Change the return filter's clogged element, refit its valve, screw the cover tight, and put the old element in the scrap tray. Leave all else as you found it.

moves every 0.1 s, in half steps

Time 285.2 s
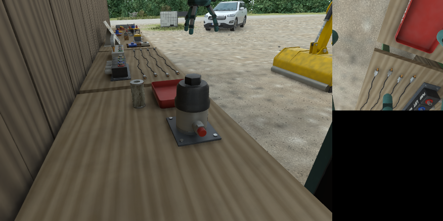C528 R535521487500600500400500496148t500416653i573542653m427542653e560457436

hold
R493504492499492498500
R484512481498478497500
R471524462499460494500
R458530436498444492500
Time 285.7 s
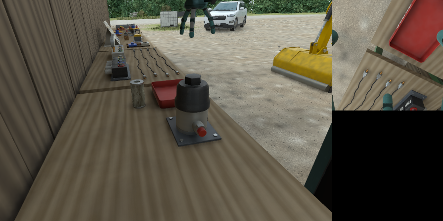C528 R530525481503600499403503474148t500416653i573542653m427542653e558464432

R453530416496436489500
R454526406497438488500
R459522399498440489500
R462518392498442489500
R468514389498444489500
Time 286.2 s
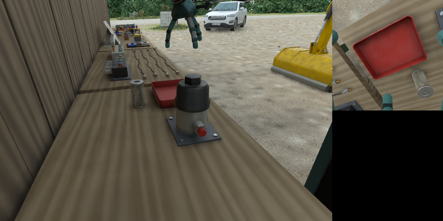C528 R519531454514599502434511426148t500416653i573542653m427542653e555486410

R470512385497446490500
R475510382498448492500
R478508379499448494500
R483506376499448494500
R490504376499450494500
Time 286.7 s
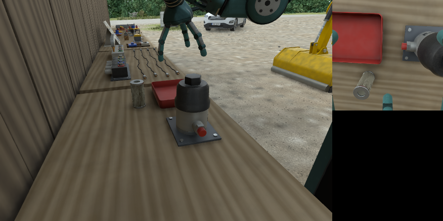C528 R513533422518598510479514403148t500416653i573542653m427542653e559499387

R494504376498450497500
R498502374496450498500
R502502373497452499500
R510502374497452499500
R517502374496452500500
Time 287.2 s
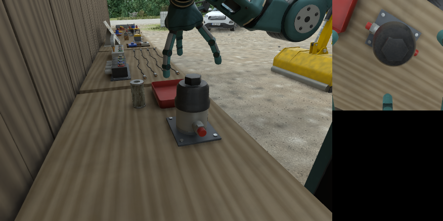C528 R514534387514598516525513404148t500416653i573542653m427542653e568507370

R520502375496452500500
R525502376494452501500
R532500377493452500500
R540500379491452501500
R546502380491454501500
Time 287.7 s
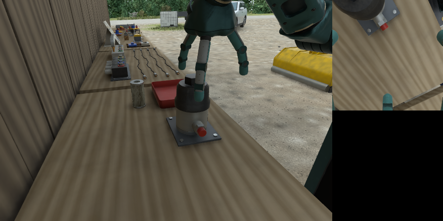C528 R522534353505599516565509425148t500416653i573542653m427542653e580512358

R552500386491454501500
R559500387489454502500
R565500390488454500500
R572500393487454498500
R579500401487456498500
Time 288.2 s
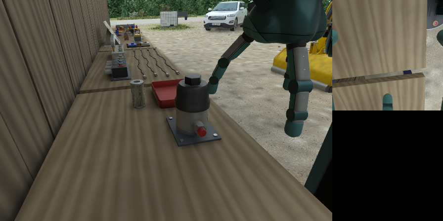C528 R540534323499600508591504459148t500416653i573542653m427542653e592515352

R585500404487456498500
R576500421489462497500
R558498445491472496500
R535498468494484497500
hold
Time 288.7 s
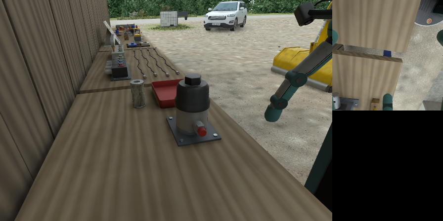C528 R556534307499600500599501485148t500416653i573542653m427542653e600516350

hold
R498500501
hold
B500500499
B500500493
B500500483
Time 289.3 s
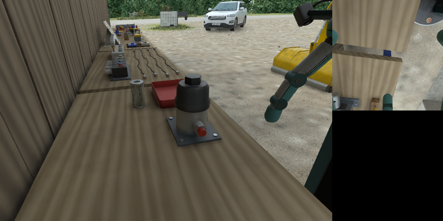C528 R555534307500600500599500484148t500416653i573542653m427542653e600516350

B500500471
B500500459
R498500504 B500500449
B500500441
B500500434
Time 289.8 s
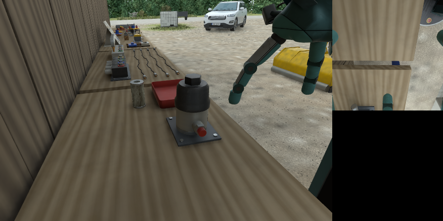C528 R545534321500600500595500468148t500416653i573542653m427542653e596516356

B500500429
B500500425
B500500423
B500500422
B500500423
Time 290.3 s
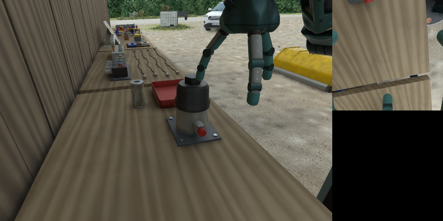C528 R534534348500600500582500443148t500416653i573542653m427542653e592516367

B500500426
R500500500 B500500431
B500500438
B500500446
B500500455
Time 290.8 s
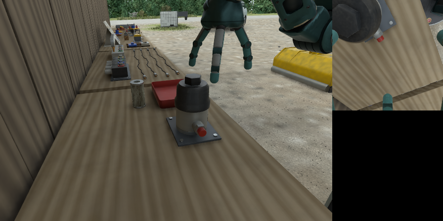C528 R530534374500600500565500424148t500416653i573542653m427542653e592516378

R501500498 B500500466
B500500477
B500500488
R499500498 B505500497
B518500501
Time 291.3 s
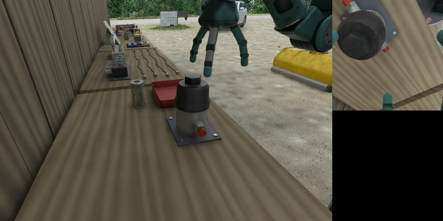C528 R530534382500600500559500419148t500416653i573542653m427542653e592516381

B531500501
B536500500
R491504510 B529500500
hold
hold
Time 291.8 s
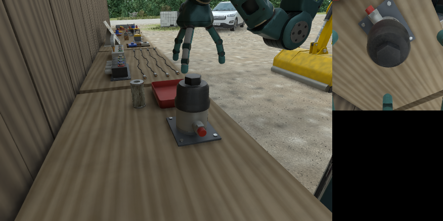C528 R518535394501600499559499419148t500416653i573542653m427542653e581516391

hold
hold
hold
hold
hold
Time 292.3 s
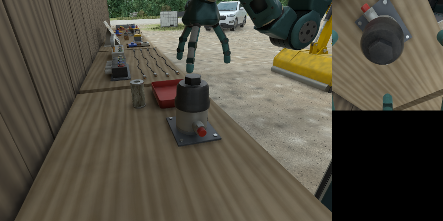C528 R521534391500600500559500419148t500416653i573542653m427542653e582516390

hold
hold
hold
E502500
E518500
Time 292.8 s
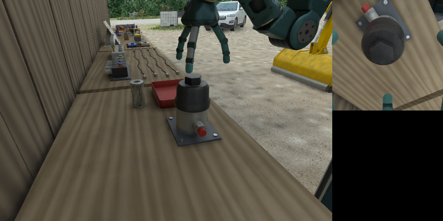C528 R521534391500600500559500419148t500416653i573542653m427542653e582516390

E547500
E581500
E607500
E619500
E614500
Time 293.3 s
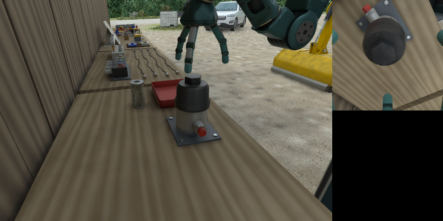C528 R520534391500600500559500419148t500416653i573542653m427542653e582516391

E592500
E557500
hold
hold
hold
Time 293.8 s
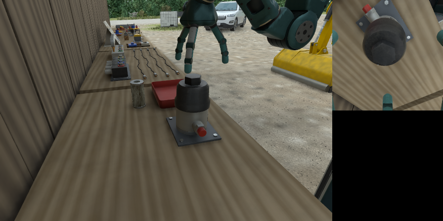C528 R520534391500600500559500419148t500416653i573542653m427542653e582516391

hold
hold
hold
R495518496500502500500t500503500i498499500m502499500
R490538492t500508500i493496500m507496500
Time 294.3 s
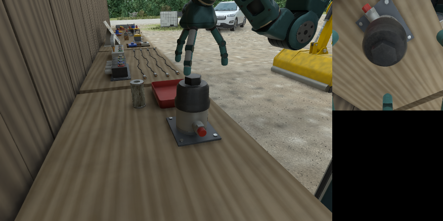C528 R519537391500600500558500419148t500418653i571541653m429541653e582516391

R490558492500504500500t500512500i490494500m510494500
R490572492500508500500t500510500i490494500m510494500
R492580495500510500500t500508500i491495500m509495500
R497576499500510500500t500505500i491495500m509495500
R501560502t500505500i491495500m509495500
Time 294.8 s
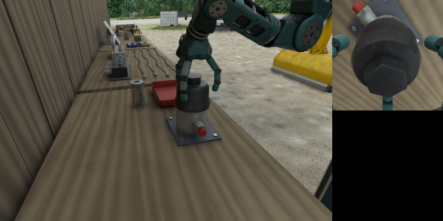C528 R518556389501600500552500415116t500432653i556533653m444533653e587517391

R500540500499504503500t500506500i491495500m509495500
R500520500t500507500i491495500m509495500
R500506500500502500500t500508500i490494500m510494500
Rt500508500i501500500m510494500
Rt500503500i492496499m507496499
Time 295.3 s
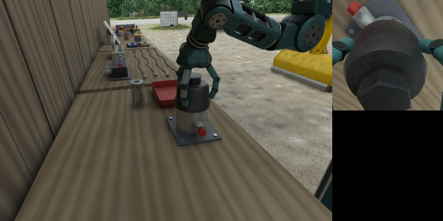C528 R518560389500600500551500414099t500439653i550529653m453527653e588518392

Rt500517500i475485496m524486496
Rt500530497i459476488m538478488
Rt500534495i456474485m542476485
Rm542476485
hold
hold
R498498501
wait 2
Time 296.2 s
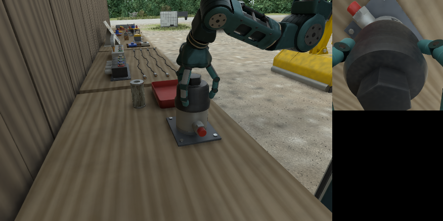C528 R518560389500600500551500414096t500440653i548528652m454527653e588518392

R498498501500472500500
R498498501500442500500
R498498501499430503500
R498498501499428503500
R498498501500428500500
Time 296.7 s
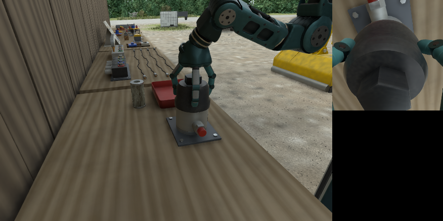C528 R518560390500600500587500451096t500440653i548528652m454527653e595519394

R498498501500432500500
R498498501499458503500
R498498501499484503500
hold
hold
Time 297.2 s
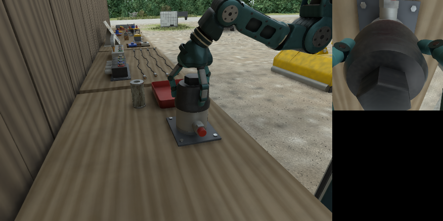C528 R518560390500600500597500475096t500440653i548528652m454527653e598520396

R497496499500502500500t500525498i467480492m533481491
Rt500509500i488493499m512493499
R497496499498502501500t500499500i501500500m499500500
R497496499498504501500t500499500
Rt500498500i501501500m499501500
